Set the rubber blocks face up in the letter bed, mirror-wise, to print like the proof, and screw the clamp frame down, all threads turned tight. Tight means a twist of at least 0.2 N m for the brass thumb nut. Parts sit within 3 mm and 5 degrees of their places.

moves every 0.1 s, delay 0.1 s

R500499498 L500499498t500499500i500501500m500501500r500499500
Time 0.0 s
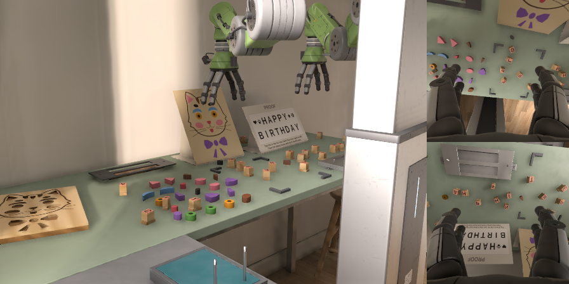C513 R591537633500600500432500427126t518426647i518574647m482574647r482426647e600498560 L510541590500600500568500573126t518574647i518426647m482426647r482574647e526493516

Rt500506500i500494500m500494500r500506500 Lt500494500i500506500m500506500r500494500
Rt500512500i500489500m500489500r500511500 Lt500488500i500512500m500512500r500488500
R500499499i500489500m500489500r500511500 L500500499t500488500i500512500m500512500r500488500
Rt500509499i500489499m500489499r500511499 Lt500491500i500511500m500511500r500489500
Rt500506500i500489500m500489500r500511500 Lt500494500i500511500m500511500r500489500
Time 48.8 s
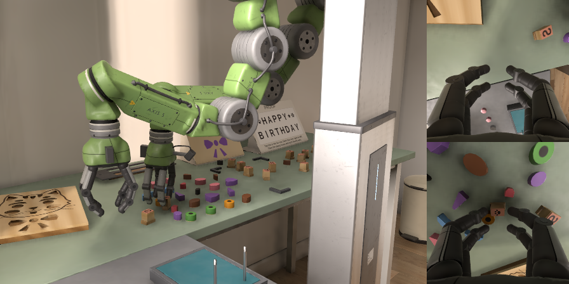C513 R466595510493600501482500402033t519476646i518525646m482525646r482475646e537528549 L448581458500600500592500539027t518522647i518478647m482478646r482522647e513540492

hold
Rt500502500i500498500m500498500r500502500
Rt500508500i500493500m500492500r500508500 L501498500
R501499500500501500500t500511500i500489500m500489500r500511500 L501497500
Rt500502500i500498500m500498500r500502500 L501496500
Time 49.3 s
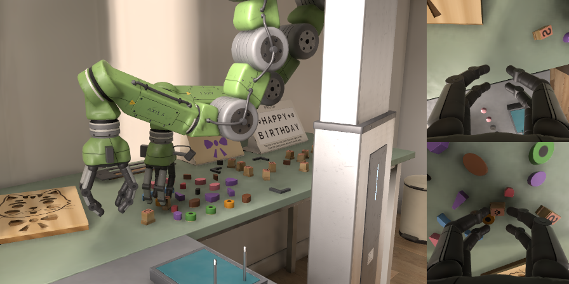C513 R466595510493600501481500402026t519480647i518522646m482521646r482479646e537528549 L448580458500600500592500539027t518522647i518478647m482478646r482522647e513540492

Rt500506498i500490497m500490497r500510497 L502495500
Rt500515492i500477489m500479490r500521490 L502494500
R501498501t500525488i500465482m500467482r500533482 L501493500
R501492501t500525488m500474485 L501493501
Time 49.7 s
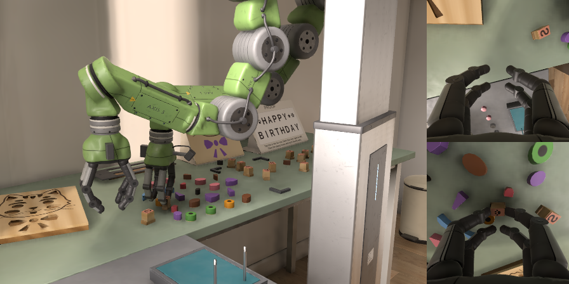C513 R466595510493600502481500402019t519483646i518518645m482506642r482494642e536528549 L448579458500600500592500540027t518522647i518478647m482478646r482522647e513540492

R501485500t499525488i500465482m500479488r500522488 L501493500
R502476500r500521488 L501494500
R502469500 L501494500
R501470500t500524488e497497498 Le500494500
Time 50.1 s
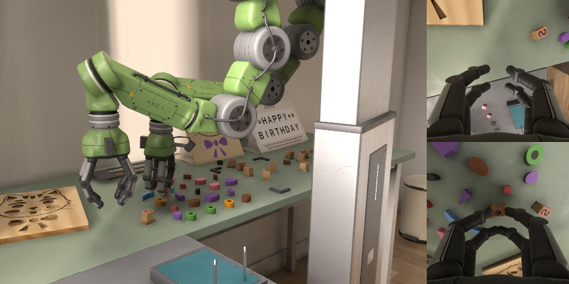C513 R466588510493600501481500402018t518484646i518518646m482505641r482495641e537528550 L448576458500600500592500539027t518522647i518478647m482478646r482522647e512539492

R501476500e496497498 L501496500
R502486500e498498499
R501494500e498498499
Re499498499
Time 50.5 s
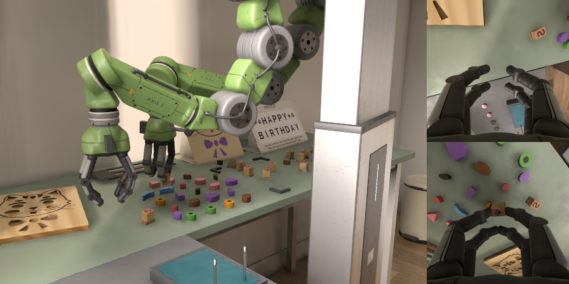C513 R466579510493600501481500402018t518484646i518518646m482505641r482495641e536527549 L448575458500600500592500539027t518522647i518478647m482478646r482522647e513537492

hold
hold
B498496500
B494490499
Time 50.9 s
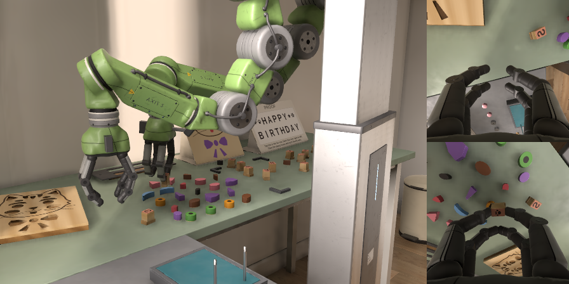C513 R466580510493600501481500402018t518484646i518518646m482505641r482495641e536527549 L448575458500600500592500539027t518522647i518478647m482478646r482522647e513537492

B490482498
B485475497
L505497502 B481467497
B477461496
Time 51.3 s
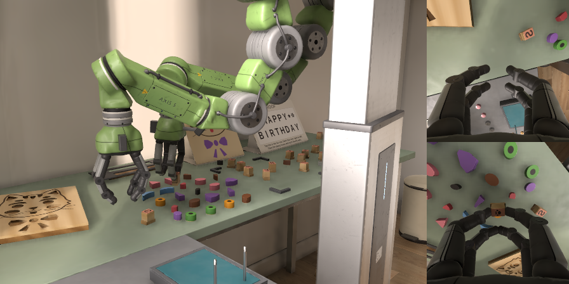C513 R475580515494600502480500402018t518484646i518518646m482505641r482495641e544527553 L456575462500600500592500539027t518522647i518478647m482478646r482522647e520537495

B474455495
B471450494
B468446494
B466443494
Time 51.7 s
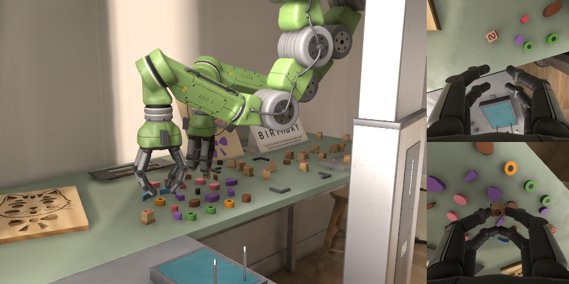C513 R499580527494600502478500402018t518484646i518518646m482505641r482495641e570527564 L479575474500600500593500537027t518522647i518478647m482478646r482522647e545537507

B464440494
Ri499465481 B463438494
B463437494
Ri499465481 B463437493
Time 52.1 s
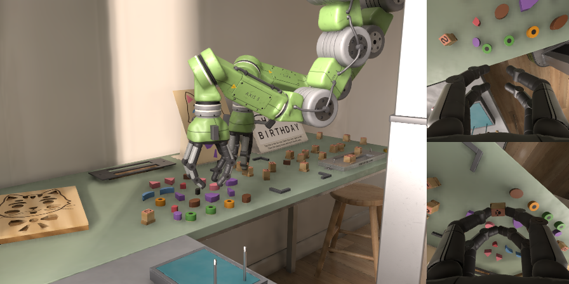C513 R523580538493600502477500403018t518484646i518518646m482505641r482495641e591527572 L503575486500600500593500536027t518522647i518478647m482478646r482522647e565537516

Ri499465481 B464438493
Ri499465481 B465440494
Ri498465481 B467443495
Ri498465481 B469448495
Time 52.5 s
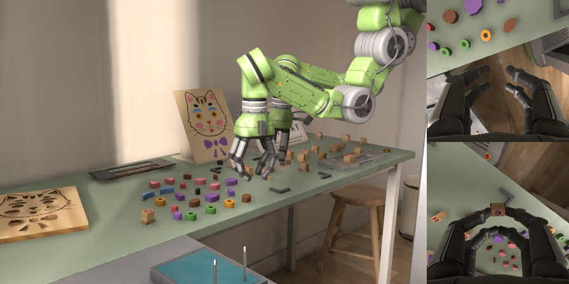C513 R551579550493600502475500403018t518484646i518518646m482505641r482495641e619527584 L530575499500600500594500534027t518522647i518478647m482478646r482522647e593537528

Ri498465481 B471452495
Ri498465481 B475458495
Ri498465481 B478463496
Ri498465481 B482470497
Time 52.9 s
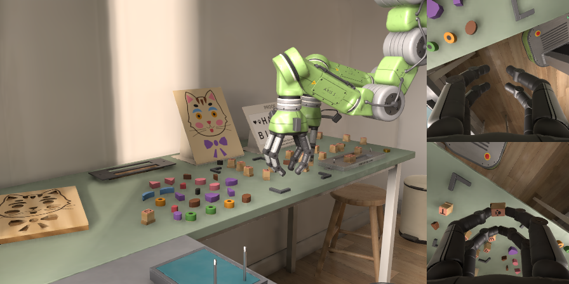C513 R574579560493600502474500404018t518484646i518518646m482505641r482495641e646527593 L552575509500600500595500533027t518522647i518478647m482478646r482522647e619537538

Ri498465481 B486477497
Ri498465481 B491484498
Ri498465481 B496492499
Ri498465481
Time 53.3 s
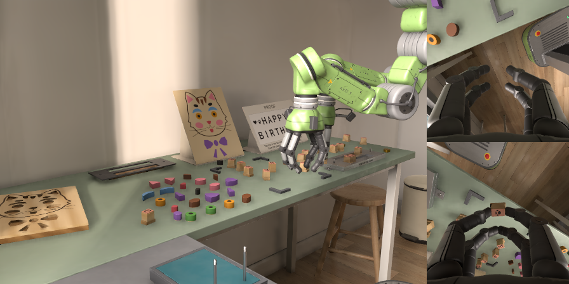C513 R582579563493600502473500404018t518484646i518518646m482505641r482495641e654527596 L560575512500600500595500532027t518522647i518478647m482478646r482522647e626537541

Rt501524488i498465481
Ri498465481
Ri498465481
Ri498465481
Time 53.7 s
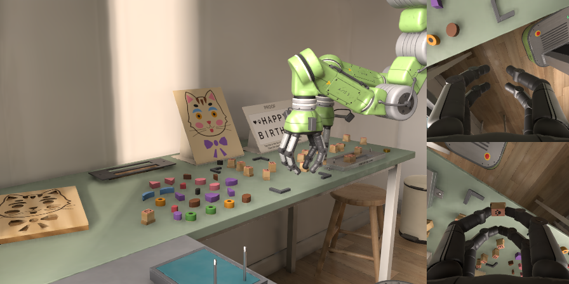C513 R581580563494600502473500404017t519484646i518518646m482505641r482495641e654527596 L559575512500600500595500532027t518522647i518478647m482478646r482522647e626537541

Ri498465481
Ri498465481
Ri498465481
Ri498465481
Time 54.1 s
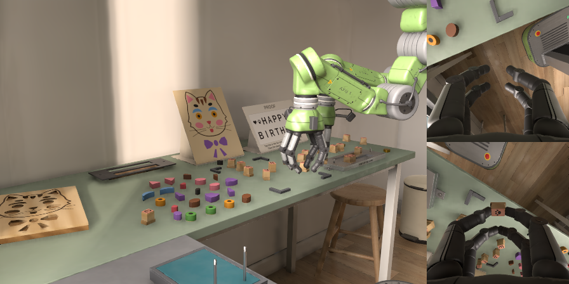C513 R582580563494600502473500404017t519484646i518518646m482505641r482495641e654527596 L559575512500600500595500532027t518522647i518478647m482478646r482522647e626537541

Ri498465481
R503499503500499500500i498465481
R510498512500496500500i498465481
R518498523500492500500i498465481
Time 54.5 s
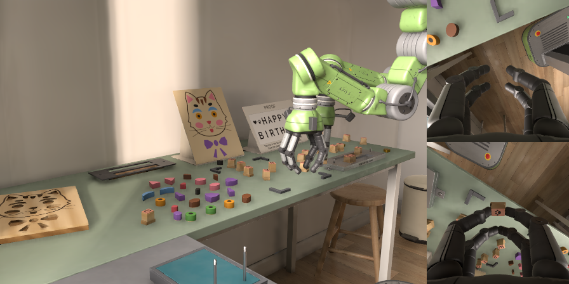C513 R583579565494600502475500403017t519484646i518518646m482505641r482495641e656528598 L559575512500600500595500532027t518522647i518478647m482478646r482522647e627537541

R527498536500488500500i498465481
R533497545500484500500i498465481
R538498552500480500500i498465481
R540498555501478500500i498465481
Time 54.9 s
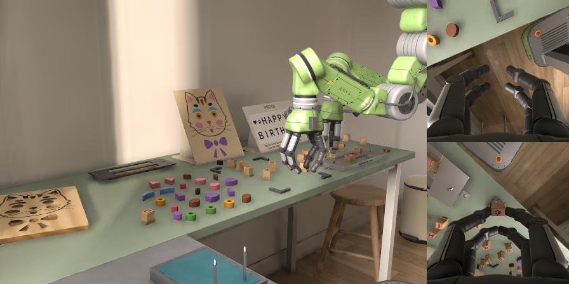C513 R593578580493600500493499400017t519484646i518518646m482505641r482495641e665535605 L559575512500600500595500532027t518522647i518478647m482478646r482522647e626537541

R541499556501477499500i498465481
R541500556501476499500i498465481
R541502557501476499500i498465481
R540503556501476499500i498465481
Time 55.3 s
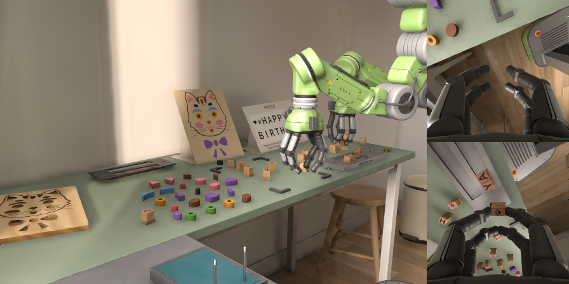C513 R612578606493600497531499405017t519484646i518518646m482505641r482495641e689541618 L559575512500600500595500532027t518522647i518478647m482478646r482522647e626537541

R539505554501477499500i498465481
R537507551501479500500i499465481
R532511544501482500500i499465481
R525514535501486500500i499465481
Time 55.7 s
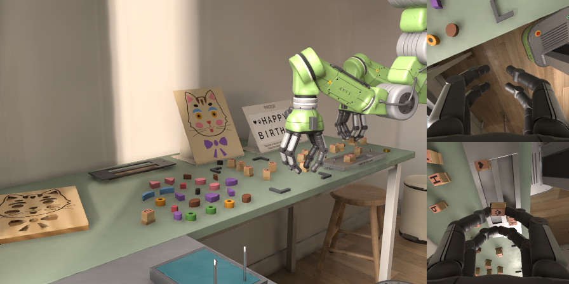C513 R626581627494600495558500419017t519484646i518518646m482505641r482495641e703541619 L559575512500600500595500532027t518522647i518478647m482478646r482522647e626537541

R516514521501490499500i499465481
R509513511501494499500i499465481
R505513506
R505513504
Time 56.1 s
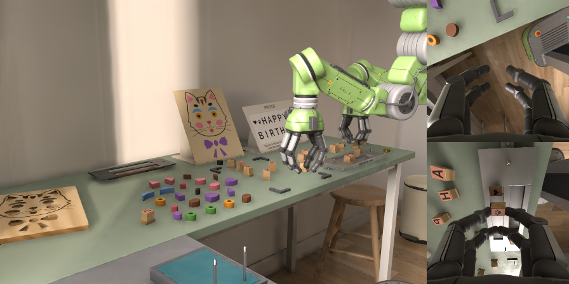C513 R631586634495600495566499425017t519484646i518518646m482505641r482495641e706541618 L559575512500600500595500532027t518522647i518478647m482478646r482522647e626537541

R504510503
R503506502
hold
hold
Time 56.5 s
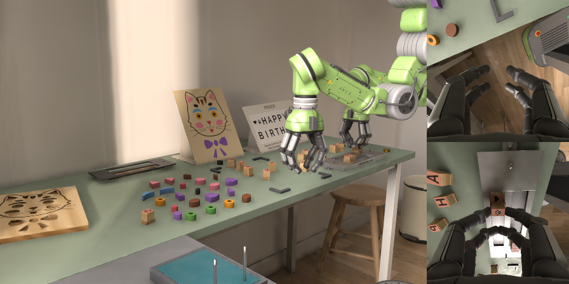C513 R632590635495600495566499425017t519484646i518518646m482505641r482495641e708541617 L559575512500600500595500532027t518522647i518478647m482478646r482522647e626537541

hold
R501502500501499501500
R501504501502498501500
R501506501501498500500
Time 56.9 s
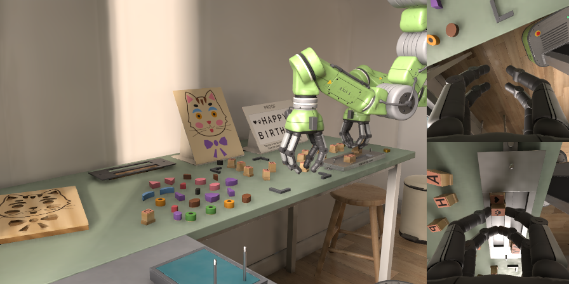C513 R632591635494600496567501426017t519484646i518518646m482505641r482495641e709541617 L559575512500600500595500532027t518522647i518478647m482478646r482522647e626537541

R501507501
R503506501
R504504502
hold
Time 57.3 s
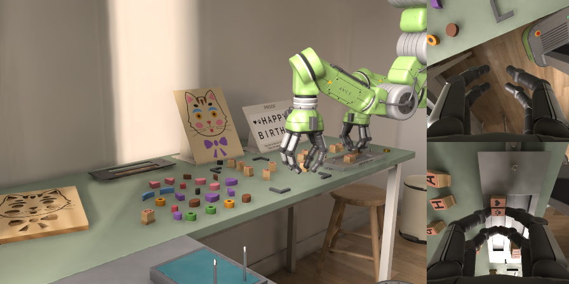C513 R632593635495600496568501426017t519484646i518518646m482505641r482495641e709542617 L559575512500600500595500532027t518522647i518478647m482478646r482522647e626537541

hold
Rt499518492i500472487m500484491r500516491
Rt500506498i500490497m500494498r500506498
Rt500499500i500501500m500501500r500499500
R501500501i500501500m500501500r500499500
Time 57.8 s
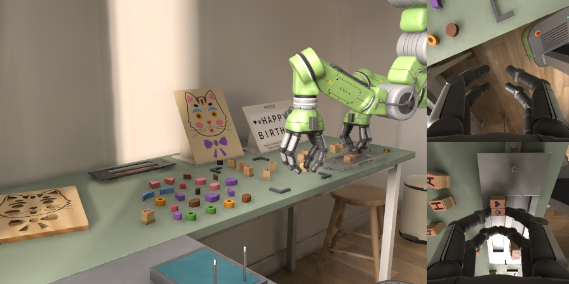C513 R633593635495600496568501426018t519484646i518518646m482505642r482495642e709542617 L559575512500600500595500532027t518522647i518478647m482478646r482522647e626537541

Rt500499500i500502500m500501500r500499500
R501499500t500498500i500502500m500502500r500498500
R501492500t500497500
R501485502500501500500
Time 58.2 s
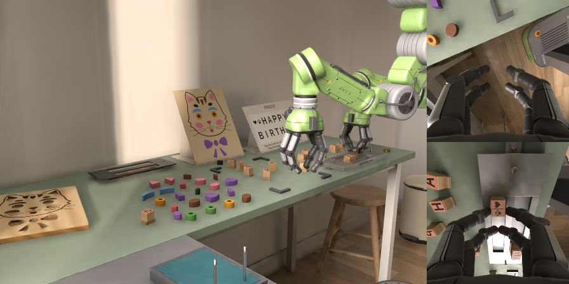C513 R633593636495600496568501426024t519481646i518521646m482508642r482492642e709542617 L559575512500600500595500532027t518522647i518478647m482478646r482522647e626537541

R500481510500505500500t500499500m500507502r500493502
R499481520499510500500m500510503r500490503
R498483534500516500500t500499500m500510503r500489503
R497485547501521499500m500508503r500492503
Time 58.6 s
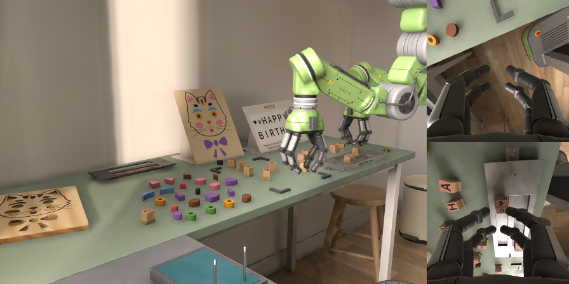C513 R632586640494600496562501422026t519479646i518521646m482513644r482487644e707541617 L559575512500600500595500532027t518522647i518478647m482478646r482522647e626537541

R496488558501525498500
R496490564501528496500m500503501r500497501
R495493568501531495500
R495495569501532495500
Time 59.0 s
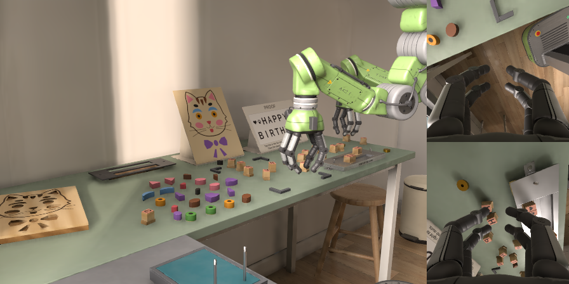C513 R630581666497600499526499404027t519478646i518521646m482521646r482479647e691539626 L559575512500600500595500532027t518522647i518478647m482478646r482522647e626537541

R495498569501532495500
R495500569501532495500
R496504568501531495500
R496507566501529496500
